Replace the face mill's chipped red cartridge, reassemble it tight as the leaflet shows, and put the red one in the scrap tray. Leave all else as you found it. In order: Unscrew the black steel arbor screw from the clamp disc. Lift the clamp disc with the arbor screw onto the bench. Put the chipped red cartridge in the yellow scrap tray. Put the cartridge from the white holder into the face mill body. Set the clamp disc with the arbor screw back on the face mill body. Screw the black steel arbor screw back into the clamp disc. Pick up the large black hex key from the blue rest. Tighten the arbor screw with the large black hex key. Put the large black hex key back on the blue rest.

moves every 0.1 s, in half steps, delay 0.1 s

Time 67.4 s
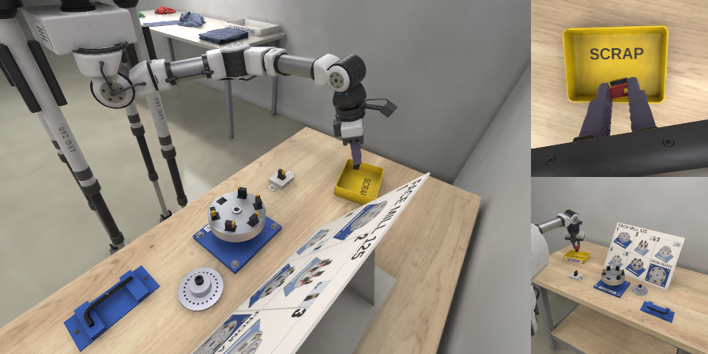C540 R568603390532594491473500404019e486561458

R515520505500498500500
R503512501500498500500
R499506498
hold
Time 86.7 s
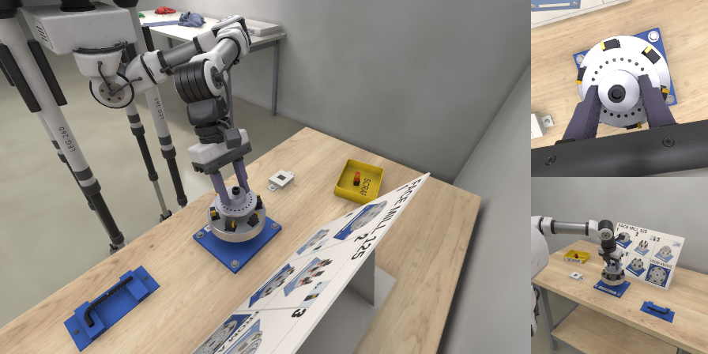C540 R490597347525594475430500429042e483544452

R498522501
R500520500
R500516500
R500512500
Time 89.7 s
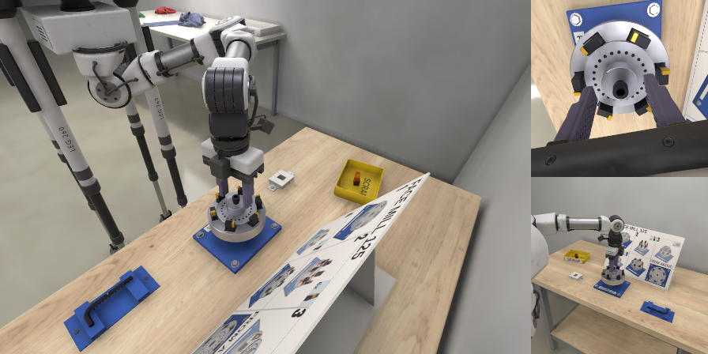C540 R489598347500600500584500446053e484542438

hold
R500500500
hold
R500502500500500500460
R500500500500500500460
R500500500500500500460
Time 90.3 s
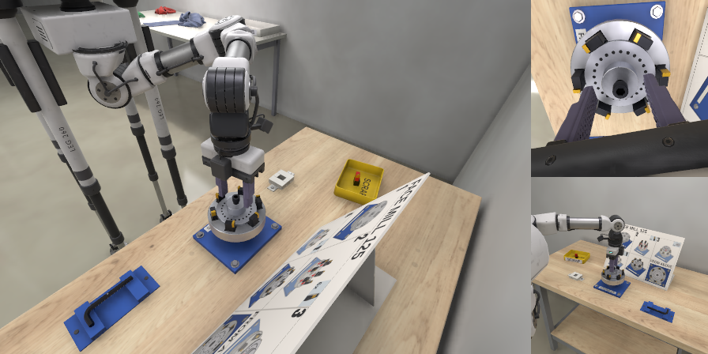C540 R489598347500600500586500449053e484542438

R500500500500500500460
R500500500500500500468
hold
hold
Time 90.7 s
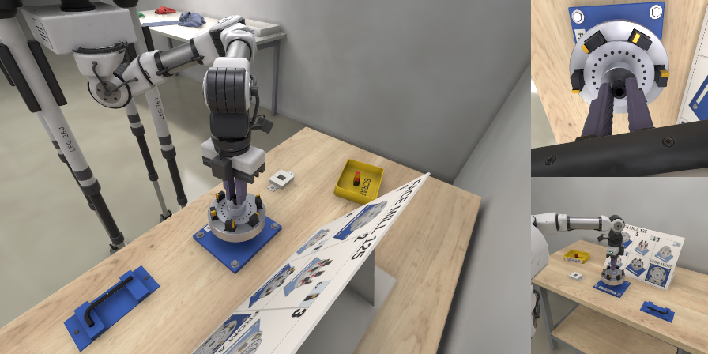C540 R489598347500600500586500449016e484542438

hold
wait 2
R498502501500508500500
R498502501500550500500
R498502501501598502500
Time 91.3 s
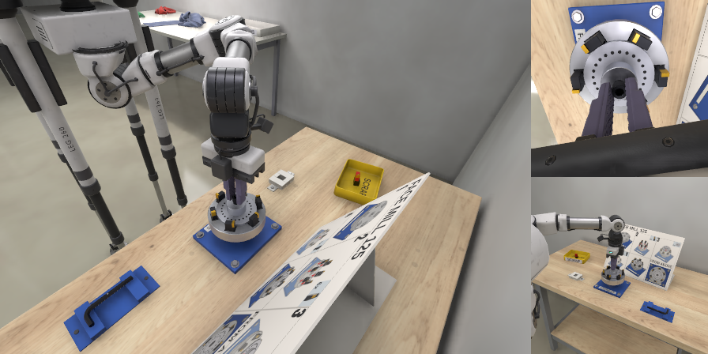C540 R489598347500600500585500447015e484542438

R498502501501624502500
R497502499500630500500e512538497
R497502499500632500500
R497502499500632500500
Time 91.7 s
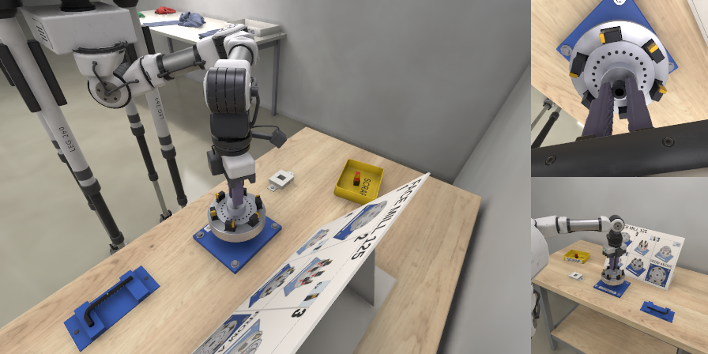C540 R489598347500600500538500407015e486547437

R497502499500632500500
R497504499500632500500
R496504500500632500500
R496504500502632499500e506530494
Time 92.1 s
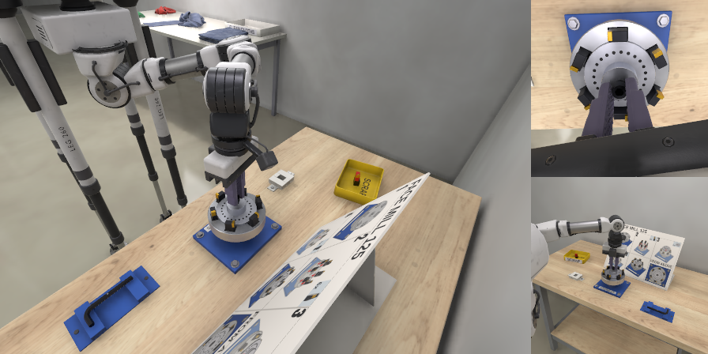C540 R490598347500600499441500419015e487552437

R496504500503632501500
R496504500503632501500e501504497
R496504500501632502500e498492501
R496504500501632502500
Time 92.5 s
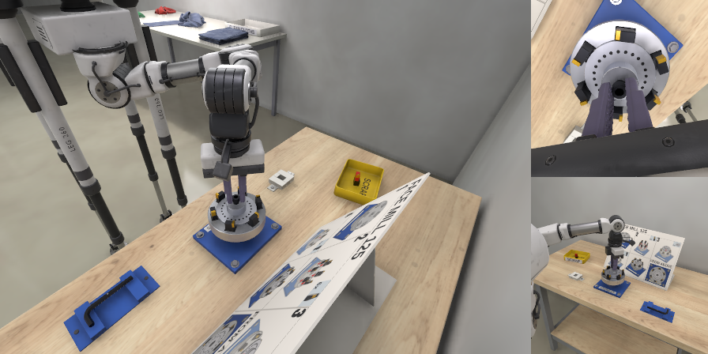C540 R490598347501600500400501495015e488556436

R496504500501632502500
R496502500501632502500e499492498
R496504500501632502500
R496504500501632502500
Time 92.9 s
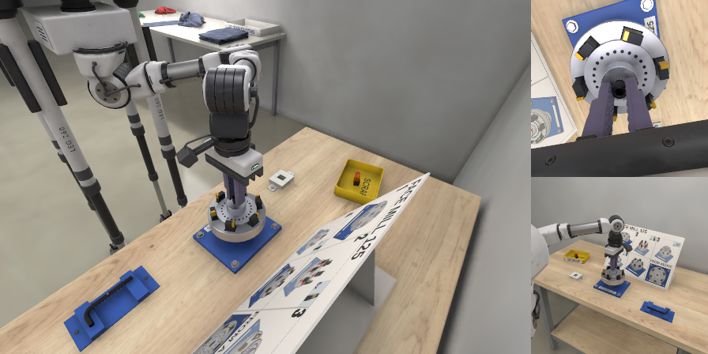C540 R490598347500600500434501575015e488556436

R496504500503632501500
R497502499502632499500e498492501
R497502499500632500500
R496504500501632502500
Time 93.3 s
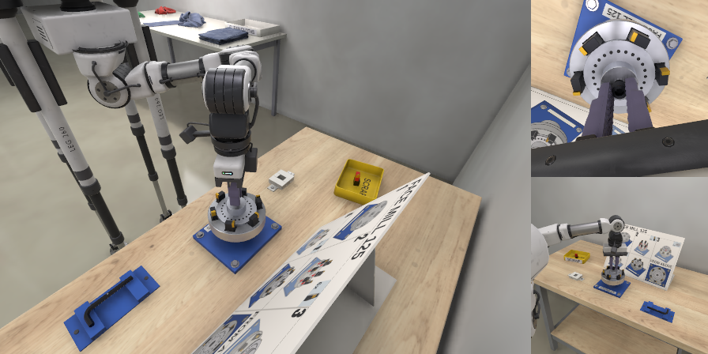C540 R490598347501600500518500598015e488556436

R496502500501632502500
R496502500501624502500
R496502500500582500500
hold
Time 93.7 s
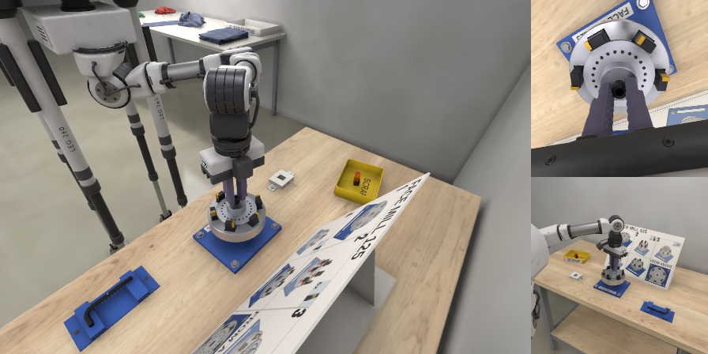C540 R490598347500600499588500548015e488558436

hold
R496502500503502501500
hold
hold
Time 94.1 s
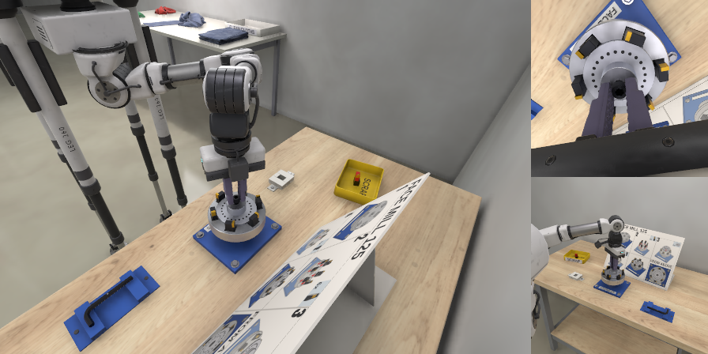C540 R490598347500600499594500535015e488559436

R496502500500500500510
hold
hold
R496502500501500502500
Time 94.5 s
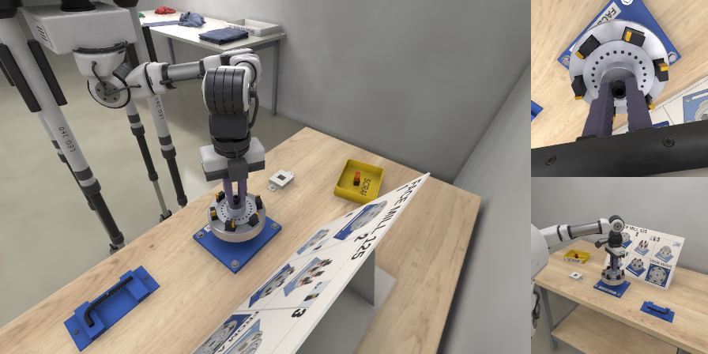C540 R490598347501600500594499534015e488559436

R500502500
hold
R500500500500474500500
R500500500500430500500
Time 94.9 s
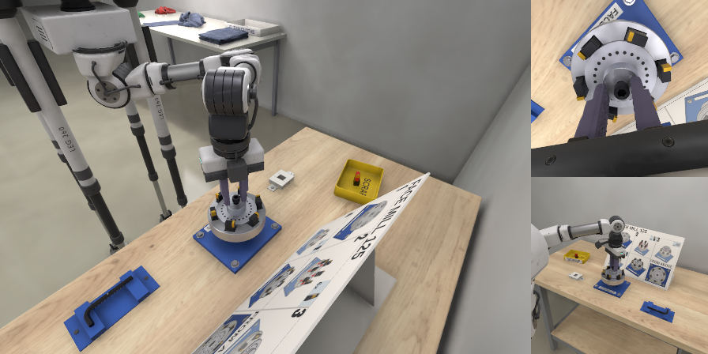C540 R489598347500600500594500534025e488559436

R500500500500396500500
R501500502500382500500
R500498500500380500500
R500498500500380500500
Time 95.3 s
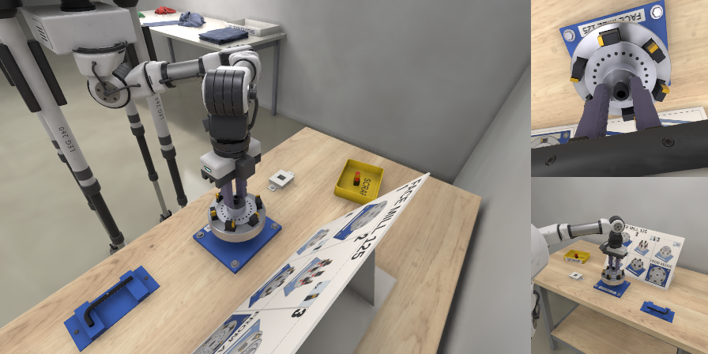C540 R489598347500600500558500582025e488557436

R500500500500380500500
R502500499500380500500
R502500499500380500500
R500500500499380498500e491468505
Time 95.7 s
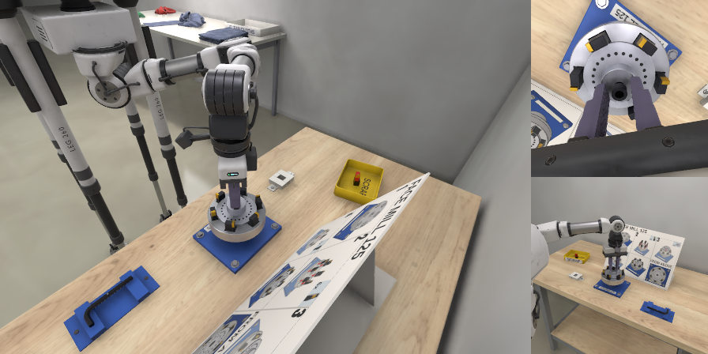C540 R489598347500600500479500598025e487552437

R501500502499380498500
R501498502498380501500
R500498500498380501500
R500500500500380500500
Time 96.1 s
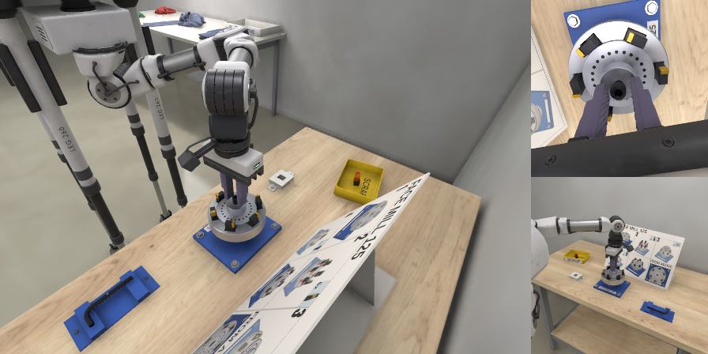C540 R489598347500600500414500551025e485546437

R500500500500380500500e493478500
R500500500500380500500e498496501
R501500502500380500500
R500500500500380500500e502504499
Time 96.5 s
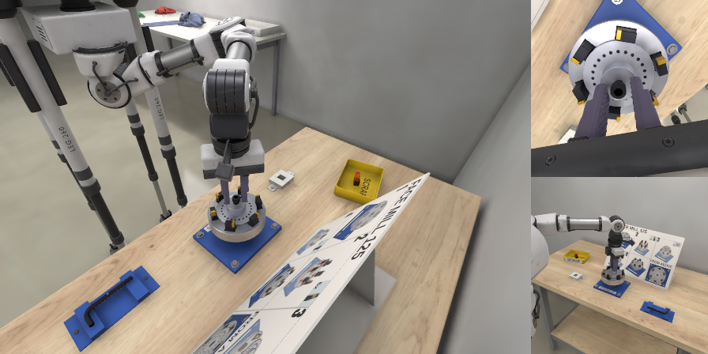C540 R489598347500600500405500470025e484542438

R500498500499378498500e503506501
R500500500499380498500
R500500500500380500500e500502500
R500500500500380500500
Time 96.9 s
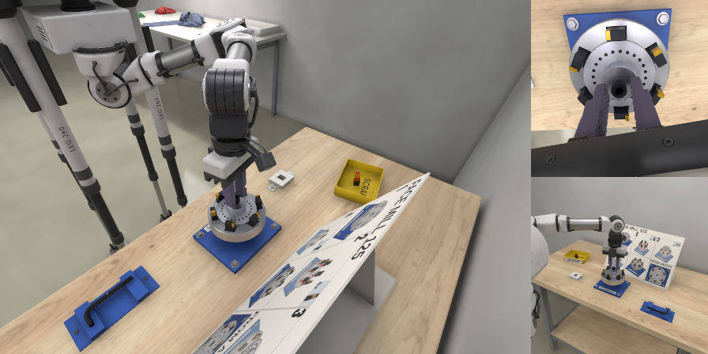C540 R489598347500600500458500409025e484542438

R500502500498380501500e502504499
R500500500500380500500e503504501
R500500500500380500500
R500500500500380500500
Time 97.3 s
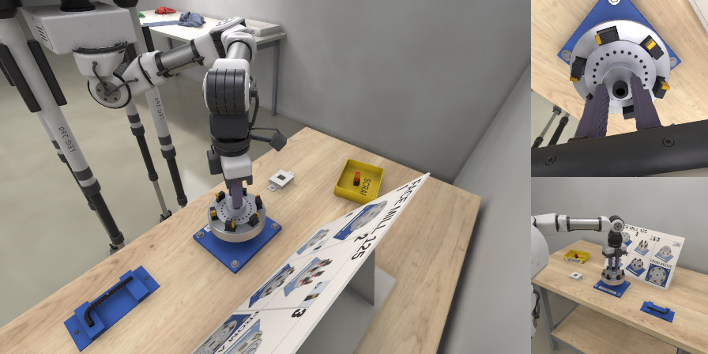C540 R489598347500600500538500408025e484543438

R500498500500404500500
R500498500500448500500
hold
hold
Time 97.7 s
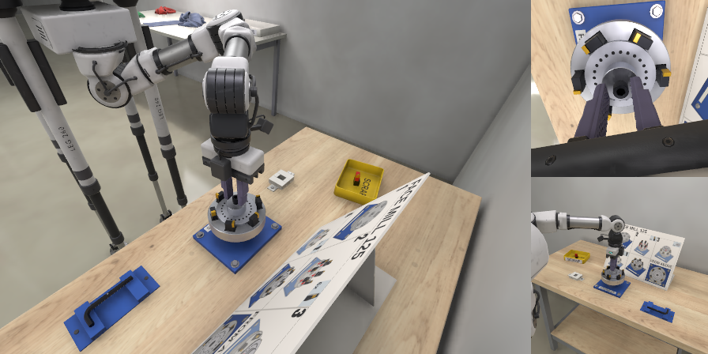C540 R489598347500600500585500447025e483539437

hold
R500500500500500500475
hold
hold
hold
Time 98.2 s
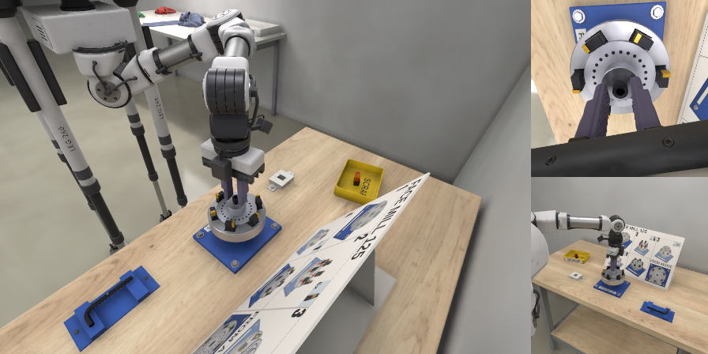C540 R489598347500600500586500449018e483539437

R498500501500508500500
R498500501500550500500
R498500501500596500500
R498502501500624500500e514540501
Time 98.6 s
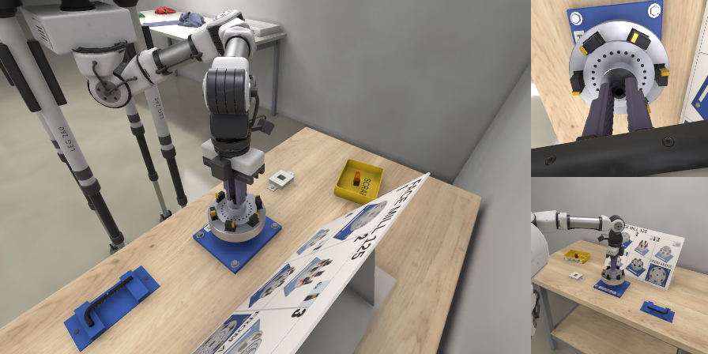C540 R489598347500600500580500440015e483539437

R498502501500632500500
R498502501501632502500
R498502501501632502500
R498502501500632500500
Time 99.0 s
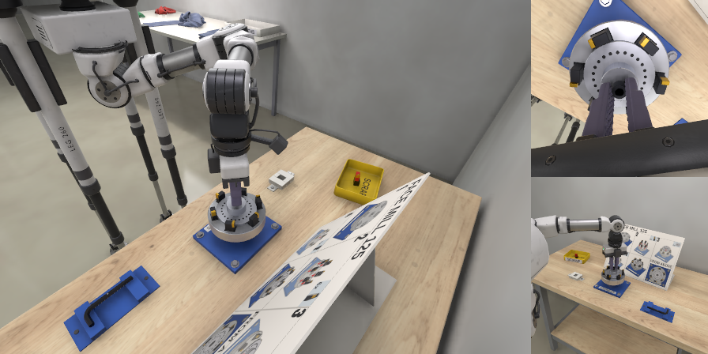C540 R489598347500600500516500401015e486546438

R498502501500632500500
R498502501500632500500e508534498
R498502501502632499500
R498502501502630499500
